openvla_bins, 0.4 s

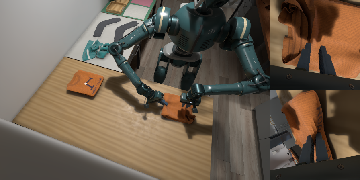R 209 97 934, 78 49 39, -56 27 78, 6. L 334 106 898, 1 50 87, -96 -23 14, 18. Base. Camera 1673, 1 -50 -87

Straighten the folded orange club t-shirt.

128 128 128 128 128 128 17 121 127 130 128 128 128 38 128 128 128
